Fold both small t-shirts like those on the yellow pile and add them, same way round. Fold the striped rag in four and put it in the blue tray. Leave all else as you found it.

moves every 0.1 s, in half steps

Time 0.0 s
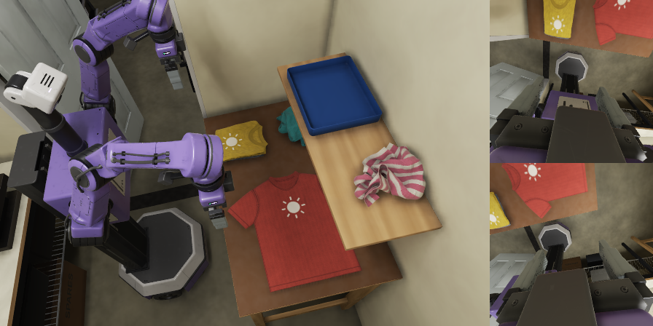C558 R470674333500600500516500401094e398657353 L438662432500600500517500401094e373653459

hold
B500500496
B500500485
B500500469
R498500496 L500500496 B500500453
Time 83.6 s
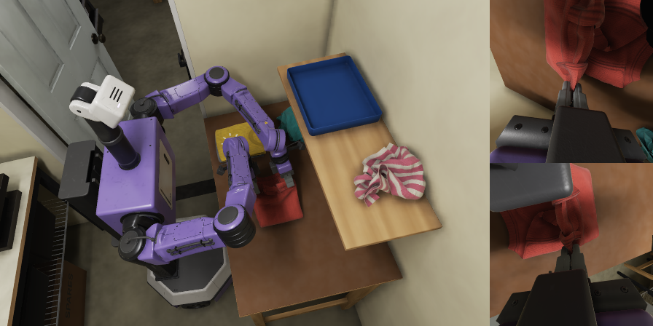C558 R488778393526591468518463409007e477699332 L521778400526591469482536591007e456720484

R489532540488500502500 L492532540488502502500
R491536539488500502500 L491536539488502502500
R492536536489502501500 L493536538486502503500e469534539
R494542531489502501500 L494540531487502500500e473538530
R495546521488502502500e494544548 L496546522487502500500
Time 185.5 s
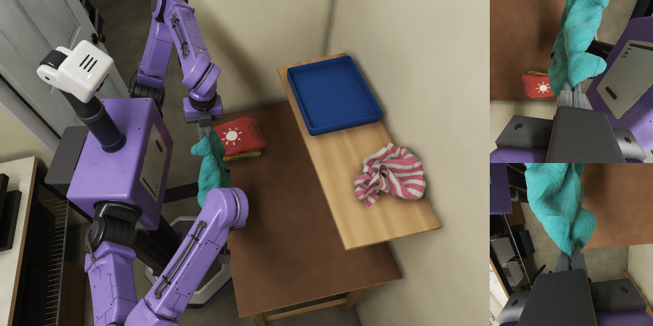C558 R468702329481597514596516522008e427673258 L456683392484599497403484480004e436634471

R530570531526502493500e500552487 L543482479502502487500e514496470
R523572535525502496500e497548486 L535484481502500490500
R518574538526502498500e500546491 L529486482501500493500
R516574539526504498500 L525486482501500493500
R514574538524504498500 L525486482501500493500
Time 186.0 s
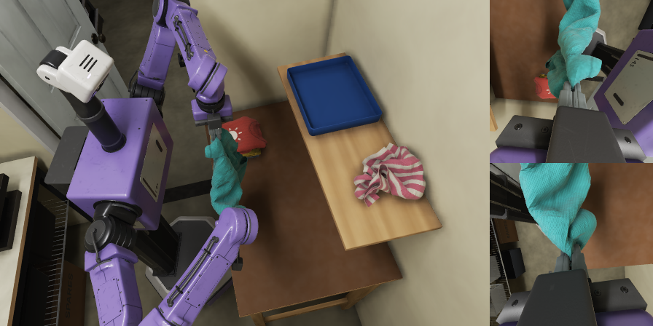C558 R474720337485592535597507522008e427683256 L466679387493600499402493480004e438633465

R514574538523504497500 L524484481501500493500
R515574537523502497500 L525486482501500493500
R517572536523504497504 L525486482501500493500
R515566533523504497500 L524488485501500493500
R511556526521504498524 L520488487
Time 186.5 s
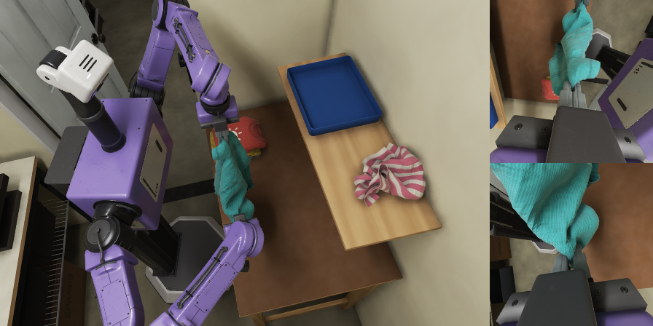C558 R478736345487585551598502521012e427690255 L472675383498600500402498480004e439631459

R508538511516502500500 L511492492
R504520500512500501528 L504496495
R502510492507500501500 L502498499499500498500
R501506488507500501505 L500500500
R504512473513500502500
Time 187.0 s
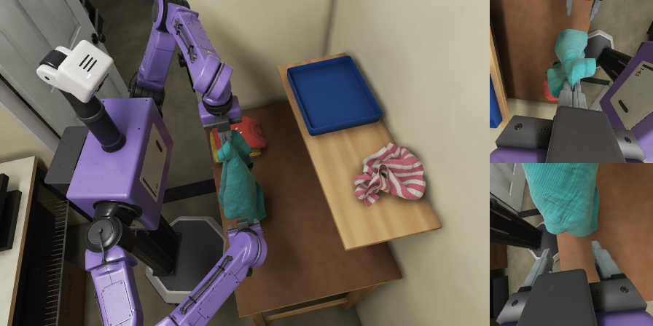C558 R479742346488580559598500520070e426693255 L473675382499600500402499480004e439631458

R506518456518500504500
R509526441523500506500
R512528433528500506500
R512530428528500506500
R511528431528500506500
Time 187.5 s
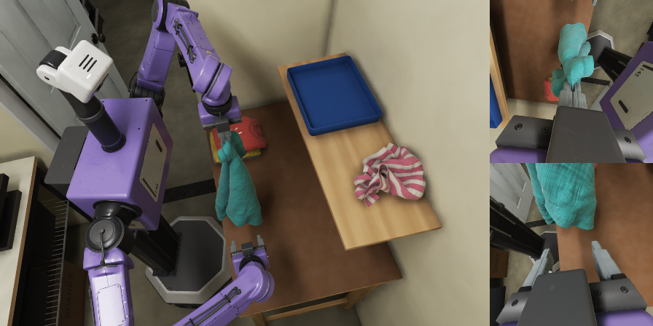C558 R481746335485569571598500520070e418696252 L473675382500600500402500480004e439631458

R508524443522500504500
R509518457518500504500
R505510475
hold
hold
